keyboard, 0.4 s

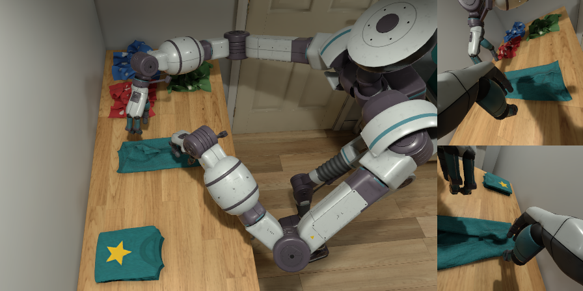R -255 1096 940, 0 100 0, -37 1 -93, 36, tips 21 30 153, 30 86 155, 6 86 154. L -66 1086 785, 1 100 1, 65 0 -76, 36, tips 21 -30 153, 30 -86 154, 6 -87 154. Base. Camera 2019, 4 79 61, 100 -5 0

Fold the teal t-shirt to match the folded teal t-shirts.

R> a7 f2 w4 e11 x1 L> a56 f3 s6 q11
